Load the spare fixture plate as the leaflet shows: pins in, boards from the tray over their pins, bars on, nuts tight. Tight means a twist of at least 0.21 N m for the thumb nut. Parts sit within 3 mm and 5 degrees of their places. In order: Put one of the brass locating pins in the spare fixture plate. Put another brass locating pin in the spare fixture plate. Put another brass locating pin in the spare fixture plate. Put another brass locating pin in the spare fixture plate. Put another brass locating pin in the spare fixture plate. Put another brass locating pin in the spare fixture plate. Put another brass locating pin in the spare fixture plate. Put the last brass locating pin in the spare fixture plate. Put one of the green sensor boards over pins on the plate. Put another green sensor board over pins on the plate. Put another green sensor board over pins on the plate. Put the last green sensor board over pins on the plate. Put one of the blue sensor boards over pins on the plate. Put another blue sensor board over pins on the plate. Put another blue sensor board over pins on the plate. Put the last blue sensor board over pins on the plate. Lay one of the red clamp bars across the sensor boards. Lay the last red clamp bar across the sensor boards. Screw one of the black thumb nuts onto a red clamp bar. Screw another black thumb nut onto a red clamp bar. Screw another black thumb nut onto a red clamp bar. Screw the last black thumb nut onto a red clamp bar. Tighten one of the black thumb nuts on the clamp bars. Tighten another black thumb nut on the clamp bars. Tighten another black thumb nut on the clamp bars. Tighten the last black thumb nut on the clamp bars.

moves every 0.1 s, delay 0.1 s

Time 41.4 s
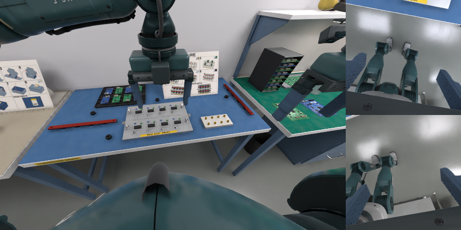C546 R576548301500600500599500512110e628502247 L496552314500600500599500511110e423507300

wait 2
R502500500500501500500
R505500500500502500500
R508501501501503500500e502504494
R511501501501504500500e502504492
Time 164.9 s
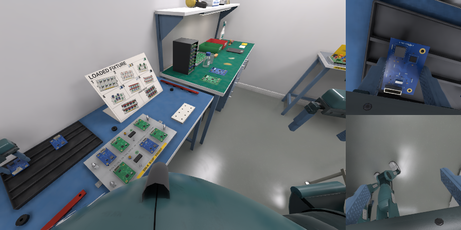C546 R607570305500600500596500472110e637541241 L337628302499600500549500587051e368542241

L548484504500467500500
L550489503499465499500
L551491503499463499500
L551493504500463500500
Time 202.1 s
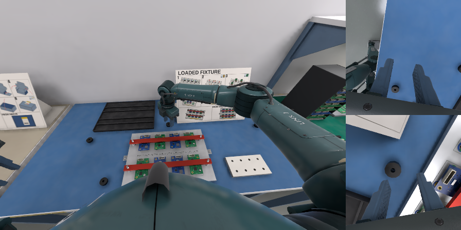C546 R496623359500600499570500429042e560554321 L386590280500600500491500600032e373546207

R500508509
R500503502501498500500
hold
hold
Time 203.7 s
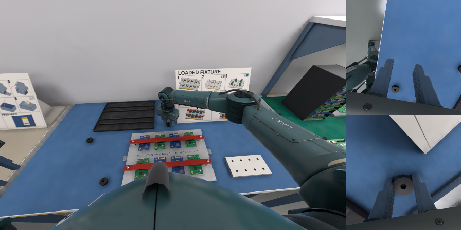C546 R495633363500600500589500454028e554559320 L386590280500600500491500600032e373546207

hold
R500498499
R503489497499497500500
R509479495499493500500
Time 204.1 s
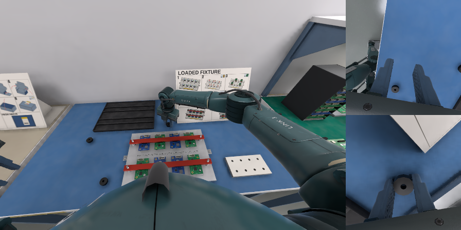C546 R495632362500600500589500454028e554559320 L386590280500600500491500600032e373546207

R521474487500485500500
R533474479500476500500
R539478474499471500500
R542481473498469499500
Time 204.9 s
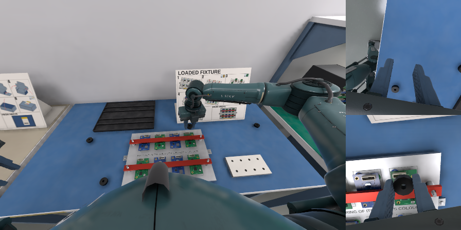C546 R525614344499600501596500528028e591547316 L386590280500600500491500600032e373546207

R532502479499476499500
R520508487499484499500
R509507494499492500500
R503503498
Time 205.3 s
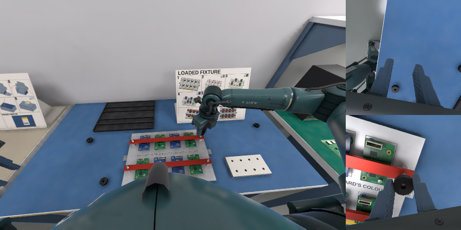C546 R537615336500600500582500557028e604546308 L386590280500600500491500600032e372546207

hold
hold
R499503501
R499506501501500501500
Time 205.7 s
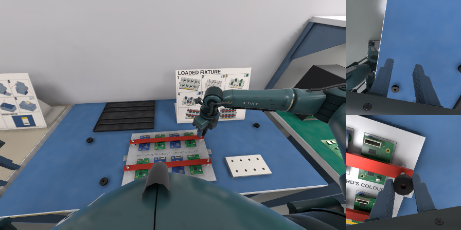C546 R537616336500600500582500557028e605546307 L386590280500600500491500600032e373546207

R500506501
R500505500
R500504500
R500504500
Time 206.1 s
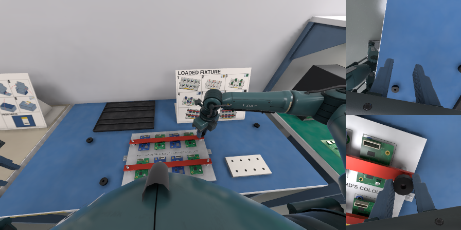C546 R537618336499600501582501557028e605547307 L386590280500600500491500600032e372546207

hold
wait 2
R500501500
R500502500
R500503500
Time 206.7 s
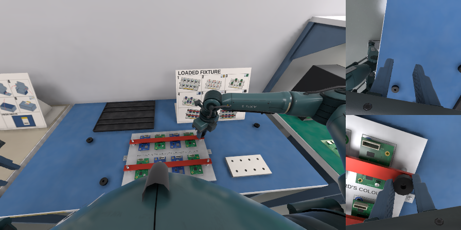C546 R537619336499600501582501557028e605548307 L386590280500600500491500600032e373546207

R500502500500504500500
R500501500500523500500
R500501500500544500500
R500501500500553500500e500501500
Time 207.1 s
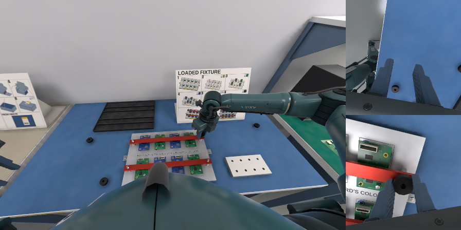C546 R537620336499600501586501551027e605548307 L386590281500600500491500600032e373546207

R500501500500556500500
R500501500501555500500
R500501500501555500500
R500501500501556500500
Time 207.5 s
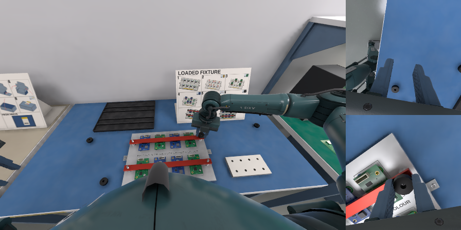C546 R537620336500600501594500465027e605550307 L386590281500600500491500600032e373546207

R500501500501556500500
R500501501501555500500
R500501500501555500500e501503499
R500501500501556500500
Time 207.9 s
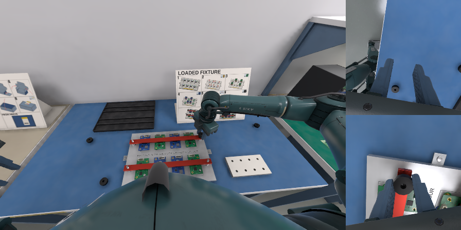C546 R537620336501600501545500411027e604553307 L386590280500600500491500600032e373546207

R500501500501555500500
R500501500501555500500
R500501500501555500500
R500501500502556499500e500504499
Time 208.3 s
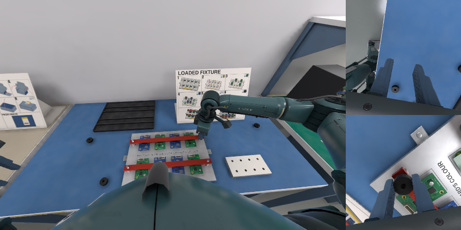C546 R537620336501600499454500411027e604555307 L386590280500600500491500600032e373546207

R500501500502556499500
R500501500501555499500
R500501500501555500500
R500501500501555499500
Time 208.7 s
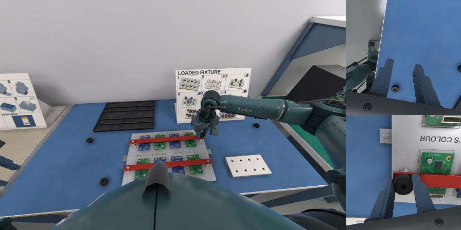C546 R537620336501600498403500475027e604557306 L386590280500600500491500600032e373546207

R500501500501556499500e500503499
R500501500501556499500
R500501500501555499500
R500501500501555500500
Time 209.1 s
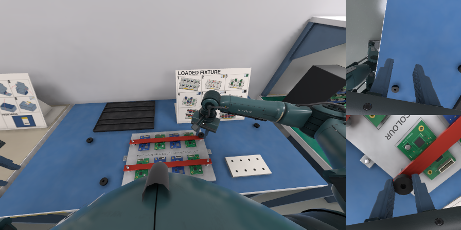C546 R537620336499600498417501556027e605559305 L386590281500600500491500600032e373546207

R500501500500555500500
R500501500500556500500
R500501500501552500500e500504498
R500501500500532500500
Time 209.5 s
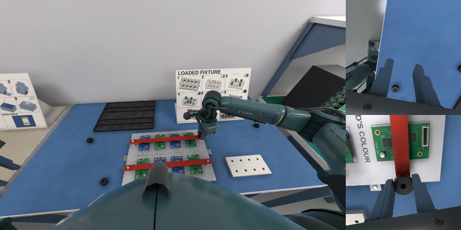C546 R537620336499600499475501597027e605562303 L386590281500600500491500600032e373546207

R500501500500511500500
hold
hold
R500501500500500500514
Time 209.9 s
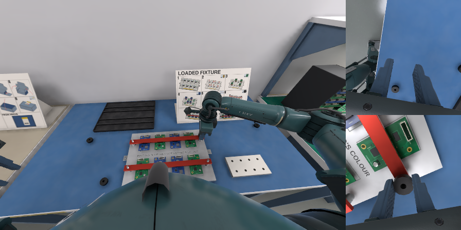C546 R537621336498600499515501599027e605563303 L386590281500600500491500600032e373546207

R500501500500500500508
hold
hold
R500498500
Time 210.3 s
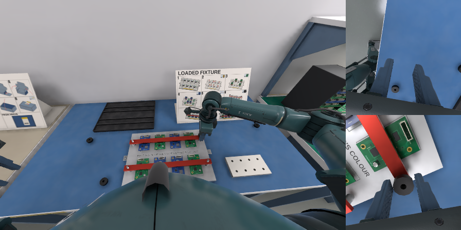C546 R537621336498600499515501599035e605563303 L386590280500600500491500600032e373546207

R501490501500499500500
R506482503500496500507
R523484507500488500500
R542490512500480499500
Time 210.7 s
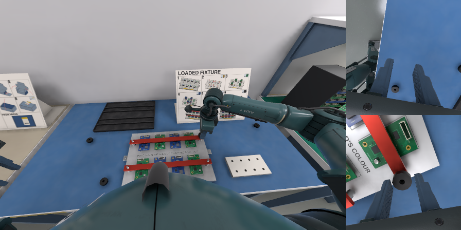C546 R538617337498600499512501599035e606561303 L386590280500600500491500600032e373546207

R552496515500475500500
R555499516500472500500
R555501516500472499500
R555502516500472499500
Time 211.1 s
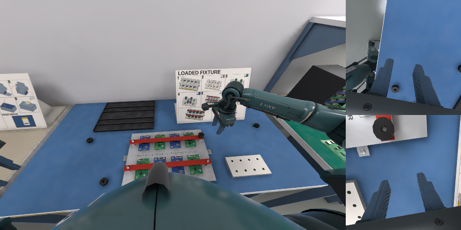C546 R559614343499600499477501597042e616556295 L386590280500600500491500600032e373546207

R555504516500472500500
R556505516500472500500
R555506516500472499500
R554506515500472499500
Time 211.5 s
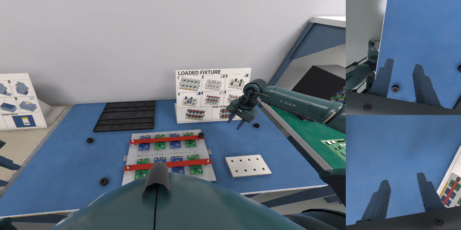C546 R583616350499600499439500579042e623552287 L386590280500600500491500600032e373546207

R555507516500472500500
R555508516500472500500
R554510516501472499500
R550512515501474499500
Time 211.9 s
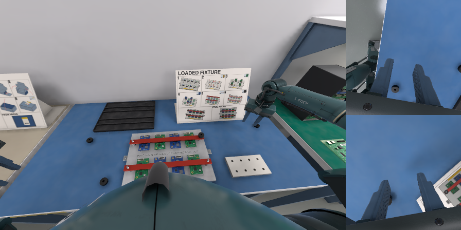C546 R607619357499600499412500547042e624552286 L386590280500600500491500600032e373546207

R537515511500480500500
R523516507500487500500
R511510504
R503503501500498499500
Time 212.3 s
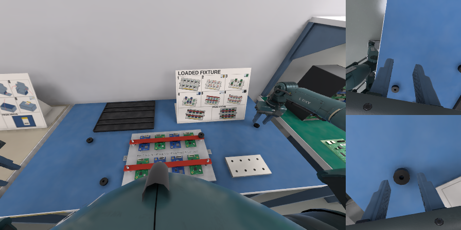C546 R624625362499600499402499519042e621554289 L386590280500600500491500600032e373546207

hold
R499500500
hold
hold
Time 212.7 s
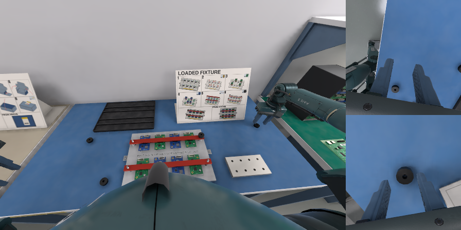C546 R625626362500600499401500517042e621555290 L386590280500600500491500600032e373546207

R499506500501506500500
R498512500501511500500
R498515500500508500500
R499515500
